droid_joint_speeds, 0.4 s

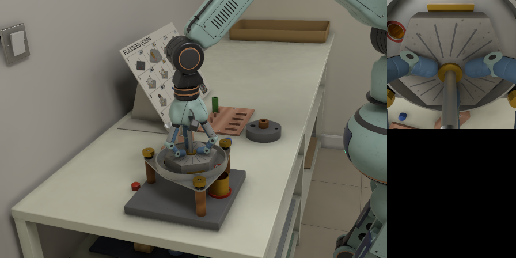R joints -35 43 88 -5 46 38, 461 321 130, 0 -2 -100, 100 0 0, 32, tips 0 -24 132, 21 12 132, -20 12 132. Torso joints 318. Base. Camera 87 1248 647, 33 -85 -41, -94 -34 -5

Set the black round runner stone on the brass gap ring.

[0.00, -0.07, 0.00, 0.01, 0.07, -0.01, 0.77, 0.000, 0.000, 0.000, 0.000, 0.000, 0.000, 0.000, 0.000, 0.000, 0.000, 0.000, 0.000, 0.000]
